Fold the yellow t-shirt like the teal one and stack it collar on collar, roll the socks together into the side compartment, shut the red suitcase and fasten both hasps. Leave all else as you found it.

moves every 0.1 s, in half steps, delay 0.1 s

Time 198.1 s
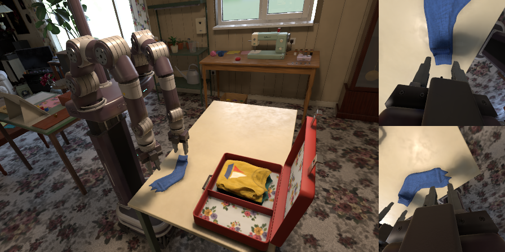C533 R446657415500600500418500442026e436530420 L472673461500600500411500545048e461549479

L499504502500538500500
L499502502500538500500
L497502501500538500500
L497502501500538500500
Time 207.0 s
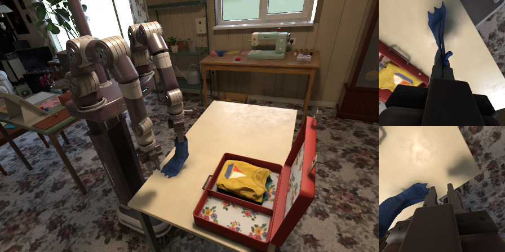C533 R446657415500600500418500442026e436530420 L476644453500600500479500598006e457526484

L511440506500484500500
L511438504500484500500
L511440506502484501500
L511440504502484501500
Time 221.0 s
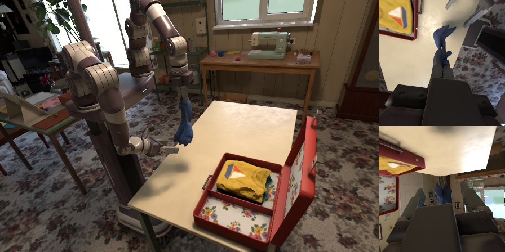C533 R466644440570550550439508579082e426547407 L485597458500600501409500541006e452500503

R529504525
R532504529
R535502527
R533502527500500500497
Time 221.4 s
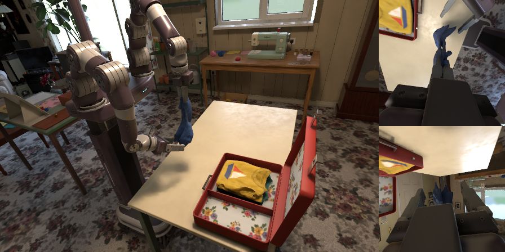C533 R474646446570550550439508579082e434548414 L485598458500600501409500541006e452500503

R531502526
R525502524
R521502518
R511500510
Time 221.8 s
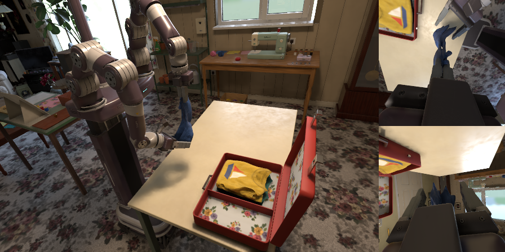C533 R479646450570550550438507578079e438548419 L485598458500600501409500541006e452500503

hold
hold
hold
hold
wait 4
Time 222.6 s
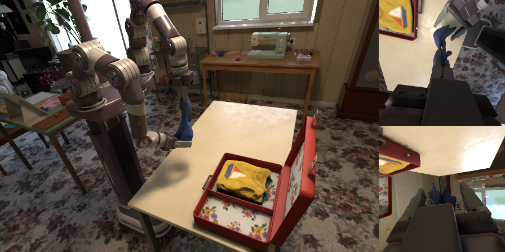C533 R480647451570550550439507579079e439549421 L485598458500600500409500541006e452500503

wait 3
R501500504498500499460
R502500507498500499460
R504500508500500500460
R502498507500500500460
R501498504500500500462
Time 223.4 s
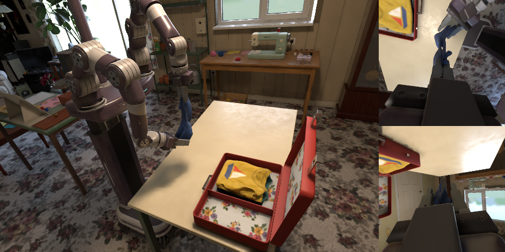C533 R481647452570551550439508578023e440549422 L485598458500600500409500541006e452500503

hold
hold
hold
hold
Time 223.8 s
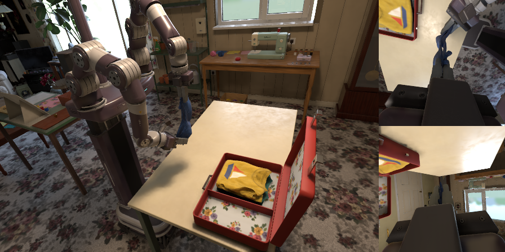C533 R481647452570551550439508578008e440549422 L485598458500600500409500541006e452500503

hold
hold
hold
hold
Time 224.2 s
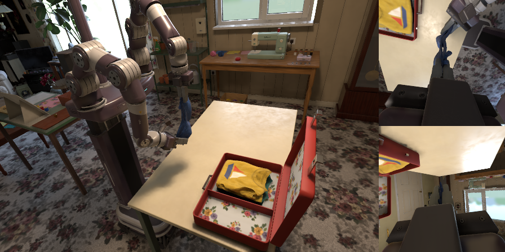C533 R481647452570551550439508578008e440549422 L485598458500600500409500541006e452500503

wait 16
R499498504504500495500e494510500 L496498499500504500500e503500499
R501496504506500489500 L491498495500510500500e498500495
R501494504509500486500 L488498493500516500500e496500494
R501494504509500486500 L486498493500520500500e493502495
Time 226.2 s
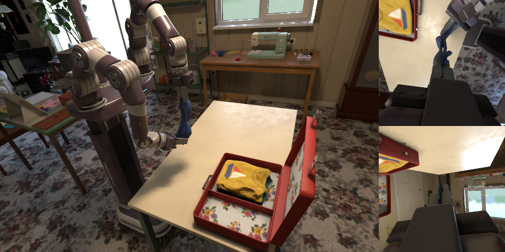C533 R481647452572547551439508579008e439551421 L485597458500600501410499544006e451500503

R501494504512500485500 L486498493498522499500e493502495
R502494505513500481500 L484498490498524499500e493500495
R502492507514500479500 L483496489500524500500e494500494
R500492506514500479500 L483498489500526500500e495502492
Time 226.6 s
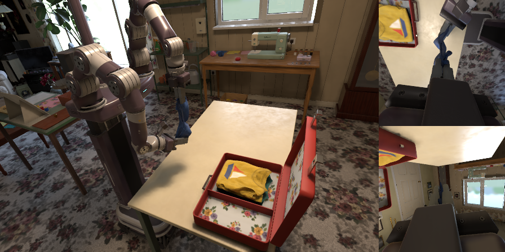C533 R482646453577532555440509579008e438559419 L481597455500600500420500560006e449500502

R501492504513500481500 L484498490500526500500e494502494
R501494504513500481500 L484498490500524500500e494502494
R502494505512500483500 L484498492498522499500
R501492504510500484500 L486498493497520501500
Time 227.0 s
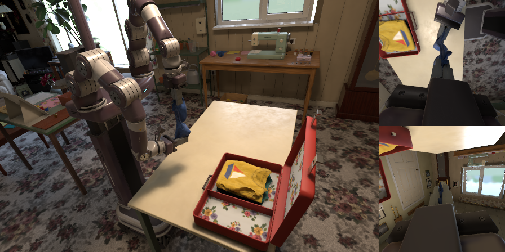C533 R482644454580516558441509580008e437568418 L478597452500600500432500573006e448500501

R501492504509500486500 L488496493499518502500
R501494504509502488500 L491496495500516500500
R499498504 L494498498
R499498504501500498500
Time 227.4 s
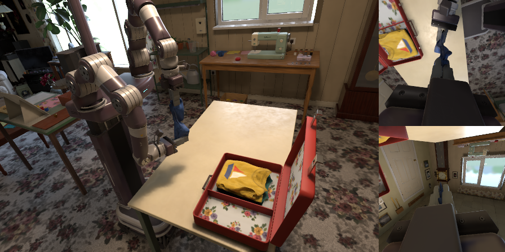C533 R482643454581505558442509581008e437572418 L476597451500600500441500581006e447500500

hold
R499498502 L499498504
hold
hold
hold
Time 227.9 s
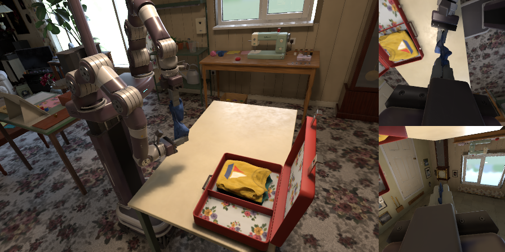C533 R482643454581505558441509581008e437572418 L476597451500600500441500581006e447500500

R499498502476498483500 L499498504
R499498502453498466500 L496496505500502500500
R499498502441496457500 L495496507
R499498504440496459500 L495498507
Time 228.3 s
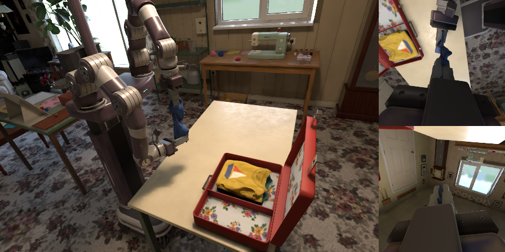C533 R482643454581504558445541573008e436572418 L476597451500600500442500581006e447500500

R499498502440496459500
R499500502442496460500 L498500506
R497500501441496457500 L498500506
R497498501444496461500 L496500505
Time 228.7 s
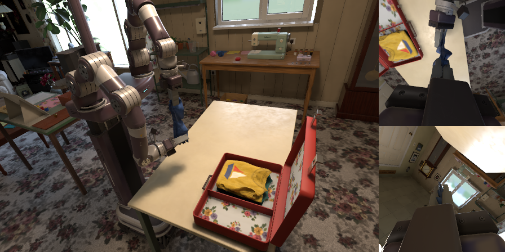C533 R482644454581505558459576550008e435572419 L475597452500600500442500581006e447500501

R499498502465498474500 L497500503
hold
R499498504
hold
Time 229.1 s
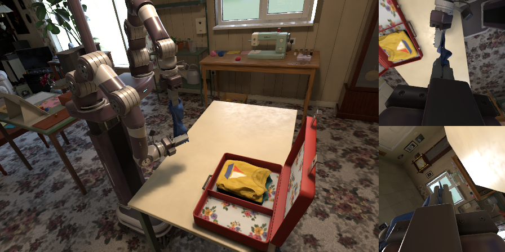C533 R482643454581505558472590532008e434572420 L475597452500600500442500581006e447500501

hold
R499498502498500499500
hold
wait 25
R499498502476498483500 L495502502
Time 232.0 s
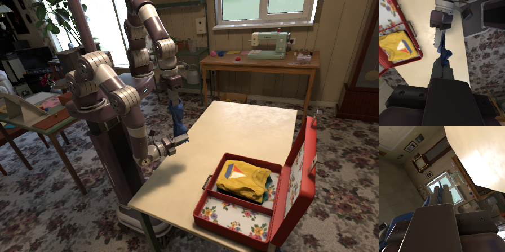C533 R482643454581505558472591532008e434572420 L475597452500600500442500581006e447500501

R497498501453498466500 L491506501
R497500501440496459500 L488508498
R499498502440496459500 L488510498
R499498502440496459500 L488510498
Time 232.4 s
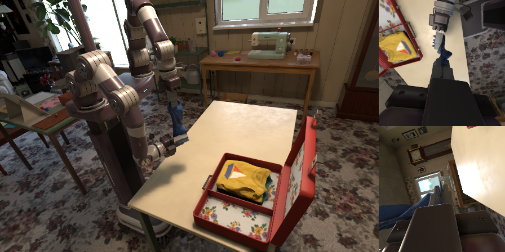C533 R482643454581505558497600495008e433572421 L473599451500600500442500581006e446500500

R499498502441496457500 L488512498
R499500504441496457500e486504510 L490512498
R499498504440496459500 L490514498
R499498502440496459500 L491514501
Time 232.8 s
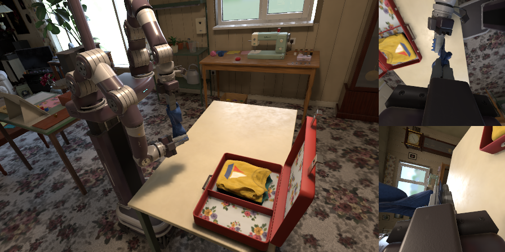C533 R482643454581505558527585455008e430572422 L471602450500600500442500581006e446502498

R499498502440496459500 L495514502
R499498502441496457500 L497514503
R499498502441496457500 L497514503
R497500501441496457500 L496514505
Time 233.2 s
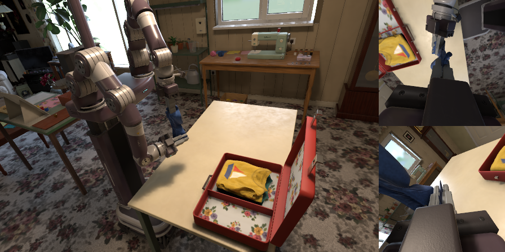C533 R482643454581504559550548427008e429573424 L471606450500600500442500581006e446503497

R499498502440498459500 L497512503
R499498502440498459500 L497512503
R499498504446496461500 L499510504
R499500504465498474500 L499506504
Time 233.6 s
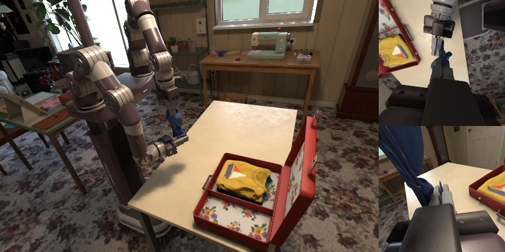C533 R482643454581505558558504419008e427572425 L470608451500600500442500581006e447504496

R499500502486500491500
R499498502496500499500
hold
hold
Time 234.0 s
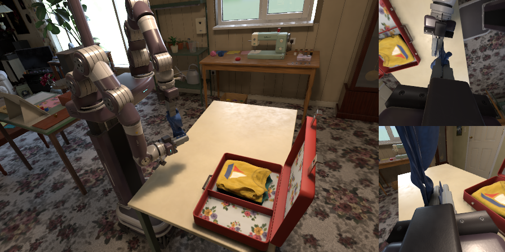C533 R482643454581505558558491419008e426573425 L470609451500600500442500581006e447504495

hold
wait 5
R499498502476498483500 L499504502
R499498502453496466500 L500510500497498501500
R499498502442496460500 L500514500
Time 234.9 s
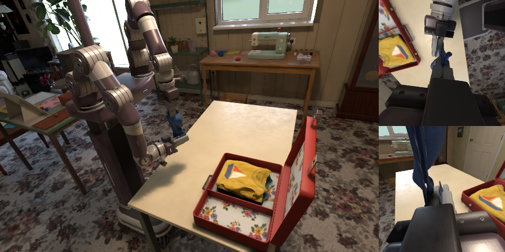C533 R482643454581505559557472423008e426573426 L471610451500600500442500581006e447505495

R499498502442498460500 L499514502500500500500
R497500503442498460500e497500503 L499514504
R497500503442496460500 L499514502
R499498502442496460500e506498496 L499512502
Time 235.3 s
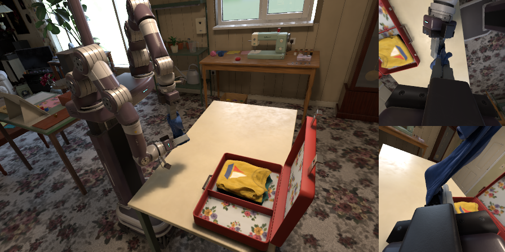C533 R482643454581505558544429445008e425573426 L471614450500600500441500581006e448507493

R499498502442496460500 L499512502
R499498502443496458500 L499512502
R499498502443496458500e501500498 L499512502
R499498504442496460500 L499510502
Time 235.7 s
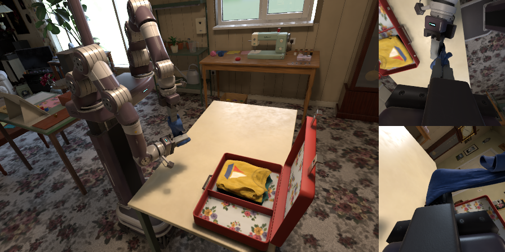C533 R482643454581505558519404481008e425573426 L471617450500600500441500581006e449508492

R499500502444496461500e503498499 L499508502
R499500502442496460500 L499510502
R499498504442496460500e500500500 L499510502
R499498502441496457500e506498496 L499512502
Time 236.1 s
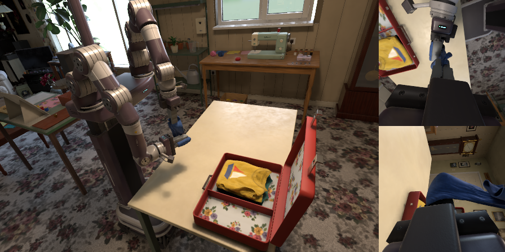C533 R482643454581505558491403522008e425573426 L471619450500600500441500581006e450510491

R499498502443496458500 L499512502
R499498502442496460500 L499512502
R499498504442496460500e503500499 L500512500e504504495
R499498504443496458500 L499514502
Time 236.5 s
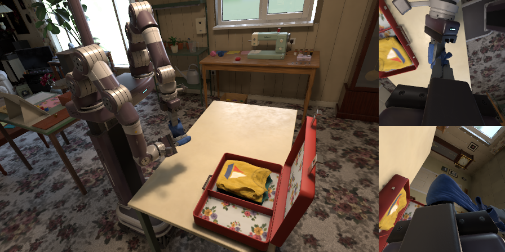C533 R482643454581505558467422553008e425573426 L471622450500600500441500581006e450511490

R499498502443496458500 L499514502
R499500502442496460500 L499514502
R497498501445498463500e497500503 L498510499
R499498502466498475500 L497506501
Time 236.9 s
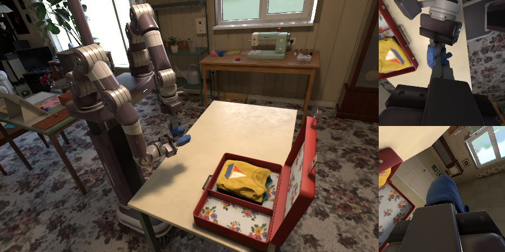C533 R482643454581505558447462576008e424573427 L471625450500600500441500581006e451513488

R499498502
hold
R499498502498500499500
hold
hold
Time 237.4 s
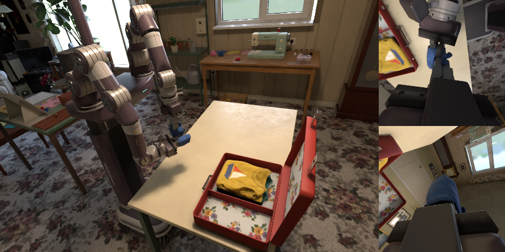C533 R482643454581505558445474579008e424573427 L471626450500600500441500581006e451514488

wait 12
R499498504498500499500 L503500497
R499498504496500499500 L509502493
R499498502497500497500 L510504489
R499500502497500497500 L511504487
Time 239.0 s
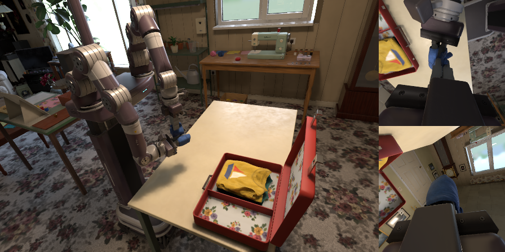C533 R482643454581505558444476579008e424573427 L472626448500600500441500581006e452515487

R499500502497500497500 L511506487
R499498502494500498500 L511508487
R499498502494500498500 L510512489
R497498503497500497500 L510514489
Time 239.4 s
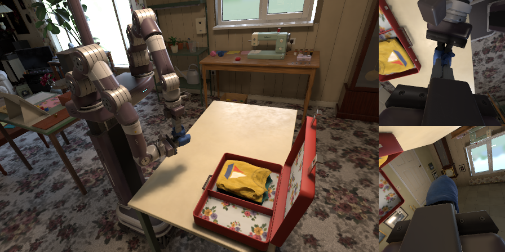C533 R482643454581505558444479580008e424573427 L475629445500600500441500581006e454519484

R497498503497500497500 L510516491
R499498502495500496500 L507516492
L505516493
R499498504497500497500 L504514495
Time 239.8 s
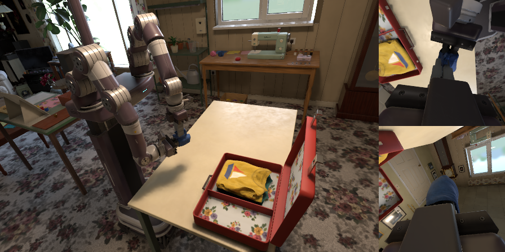C533 R482643454581505558444482580008e424573427 L477632443500600500442500581006e455522483

R499498504497500497500 L503512497
R499498504494500498500 L504510499
R499498504496500499500
hold
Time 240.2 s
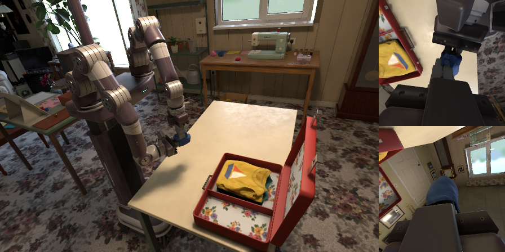C533 R482643454581505558443484581008e424573427 L478635442499600500442500581006e456524481

hold
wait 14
L501500498499500497511
L504500495
L505500493
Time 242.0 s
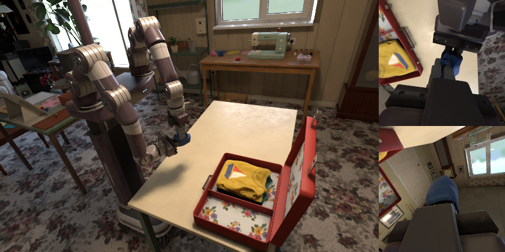C533 R482643454581505558443484581008e424573427 L478635442500600500442500581017e456525481

L506500496
L506500496
L506500496
L504500495
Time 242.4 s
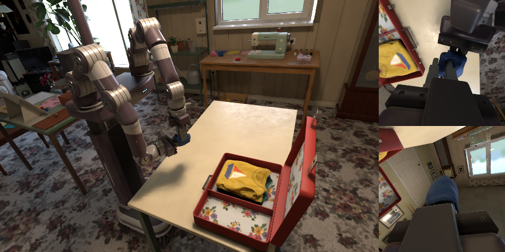C533 R482643454581505558443484581008e424573427 L480635440500600500442501581017e457526481

L504500495
L506500496
L506502496
L506504496
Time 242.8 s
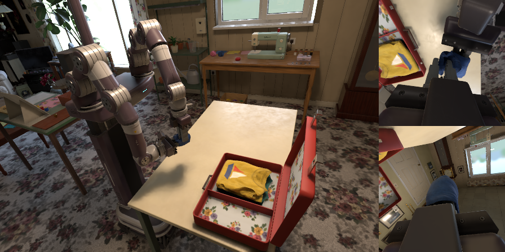C533 R482643454581505558443484581008e424573427 L481636439500600500442500581017e457527480

L504504495
hold
L500498500
hold
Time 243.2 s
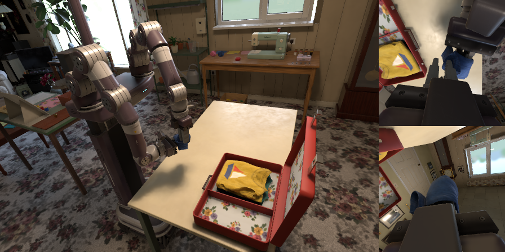C533 R482643454581505558443484581008e424573427 L481636438500600500442500581017e458529479

hold
hold
hold
hold
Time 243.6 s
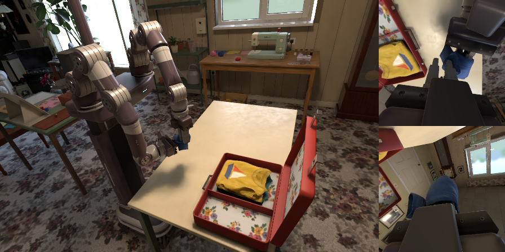C533 R482643454581505558443484581008e424573427 L482636438501600500442501581017e458529479

hold
hold
hold
hold
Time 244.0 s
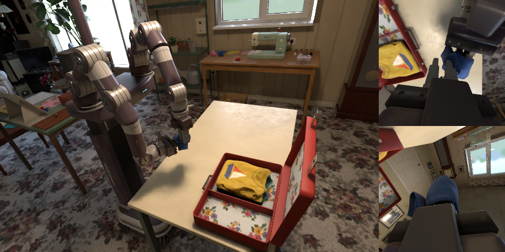C533 R482643454581505558443484581008e424573427 L482636438501600500442501581017e458529479

hold
hold
hold
hold
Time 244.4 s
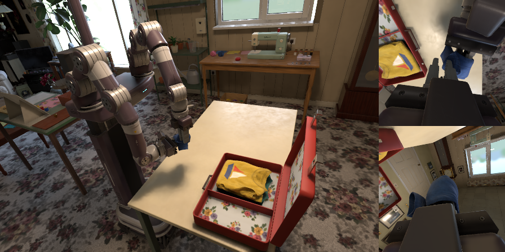C533 R482643454581505558443484581008e424573427 L482636438501600500442501581017e458529479

hold
hold
hold
hold
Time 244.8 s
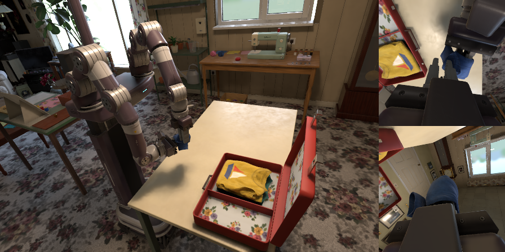C533 R482643454581505558443484581008e424573427 L482636438501600500442501581017e458529479

L501488503499502502495
L506476502
L505466504
L502466511
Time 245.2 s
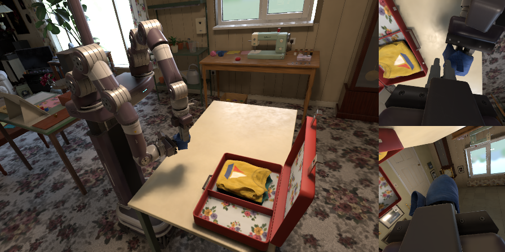C533 R482643454581505558443484581008e424573427 L482633438500600499442500582012e458527480

L494472521
L487478529
L482484538
L480490544502500501500
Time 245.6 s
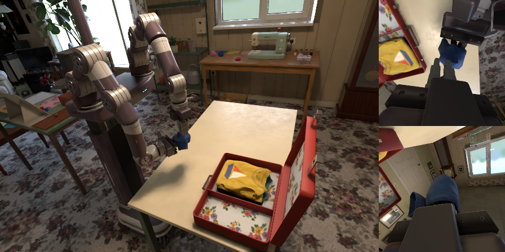C533 R482643454581505558443484581008e424573427 L480628443500600499442501582012e456520484

L477498545
L476504542
L481514534
L489520524
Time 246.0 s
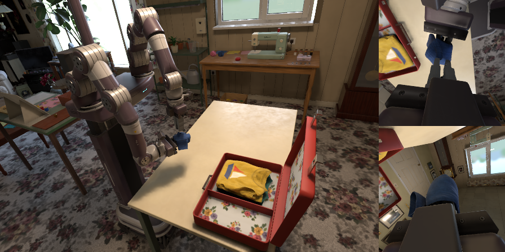C533 R482643454581505558443484581008e424573427 L476629451500600500442500582012e455517487

L495524513
L496522505
L498518499
L498512499
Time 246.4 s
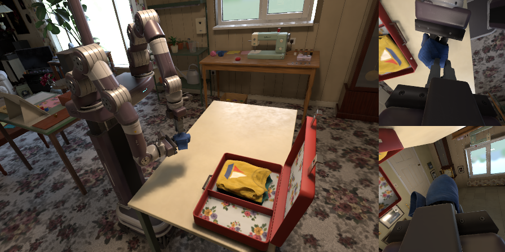C533 R482643454581505558443484581008e424573427 L475634452499600500442499582012e456519486

L499506502
L499500502
hold
hold
hold
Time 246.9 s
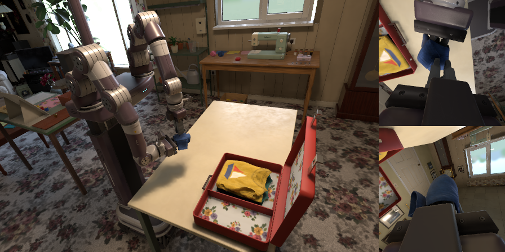C533 R482643454581505558443484581008e424573427 L476635452499600500442499582012e456520485

hold
L497500501
L496502501499498497500
L497502501
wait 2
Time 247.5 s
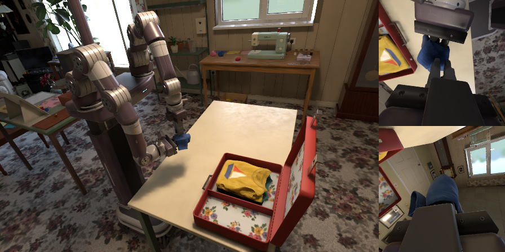C533 R482643454581505558443484581008e424573427 L475635452500600500442500581012e455520485

hold
L501500498500500500540
L504500495499500502540
L505500493499500502540
L505500493500500500540
L505500491
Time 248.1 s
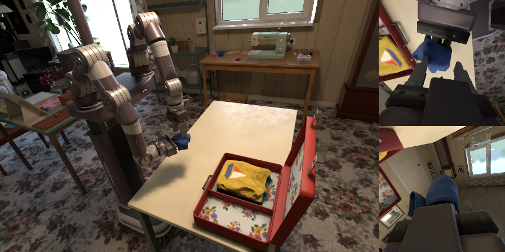C533 R482643454581505558443484581008e424573427 L476636450499600500442500581075e456522484

L507500492
L506500494
L504498495
L501498498
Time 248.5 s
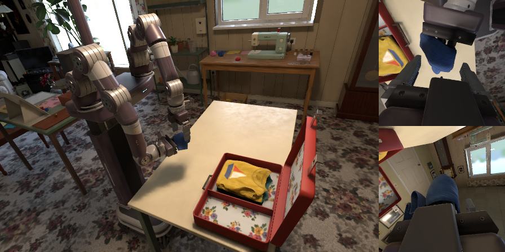C533 R482643454581505558443484581008e424573427 L478636448500600500442500581090e457523484

hold
hold
hold
hold
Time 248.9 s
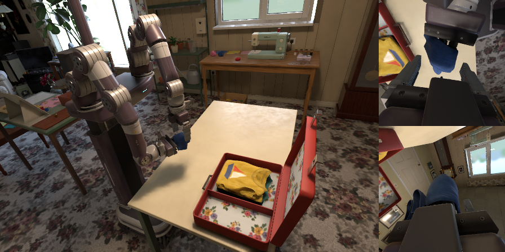C533 R482643454581505558443484581008e424573427 L478636448500600500442500581090e457523484

hold
hold
hold
hold
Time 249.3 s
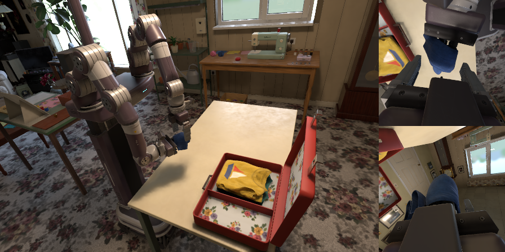C533 R482643454581505558443484581008e424573427 L478636448500600500442500581090e457523484

hold
hold
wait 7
L500506500
L498512499
